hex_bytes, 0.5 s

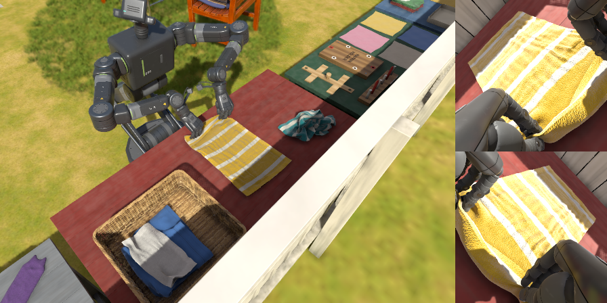R -141 1122 989, -11 99 10, 88 14 -46, 0, tips 15 38 126, 21 54 126, 4 50 127, -12 47 122, -28 49 110. L -16 1126 1106, -10 99 10, -50 -14 86, 0, tips 17 -35 125, 23 -51 126, 8 -49 125, -12 -47 122, -28 -49 109. Base. Camera 1951, 1 79 61, 100 -2 0

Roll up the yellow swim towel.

7DF86D7CC9A08747FEFFF8008008008008008008008008008008008008008008007EE7A77DA65487681AFFF800800800800800800800800800800800800800800800800800800
